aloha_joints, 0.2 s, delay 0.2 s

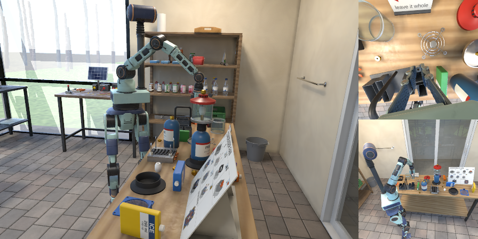R joints -36 49 17 86 -18 47 -13, 418 416 136, 1 0 -100, 95 -30 1, 16. Torso joints 444. Base. Camera 1916 -292 573, -90 35 -26, 35 94 3
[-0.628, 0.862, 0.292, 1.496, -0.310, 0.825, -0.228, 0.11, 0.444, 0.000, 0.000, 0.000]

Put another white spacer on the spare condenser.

[-0.487, 0.780, 0.273, 1.485, -0.247, 0.906, -0.247, 0.07, 0.444, 0.000, 0.000, 0.000]
